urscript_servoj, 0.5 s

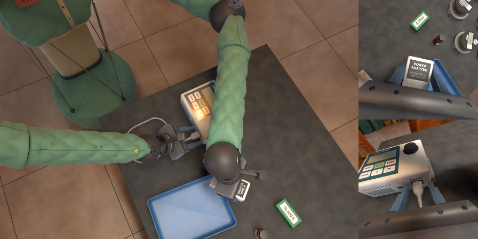R joints 111 11 -137 95 50 13 -127, 798 191 40, 12 81 -58, 99 -14 0, 50. L joints 80 29 -72 76 -125 90 74, 1023 184 137, 38 16 -91, 51 -86 6, 58. Torso joints 579. Camera 997 -14 992, -28 19 -94, 56 83 0
servoj([1.9304, 0.1842, -2.3899, 1.6599, 0.8713, 0.2304, -2.2154]) # right
rq_move(139) # right
servoj([1.3965, 0.4981, -1.2559, 1.3237, -2.1776, 1.5788, 1.2876]) # left
rq_move(121) # left
set_torso([0.579])

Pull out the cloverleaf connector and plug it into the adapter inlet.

servoj([1.9280, 0.1845, -2.3908, 1.6570, 0.8673, 0.2365, -2.2151]) # right
rq_move(254) # right
servoj([1.3967, 0.4979, -1.2553, 1.3233, -2.1764, 1.5795, 1.2871]) # left
rq_move(144) # left
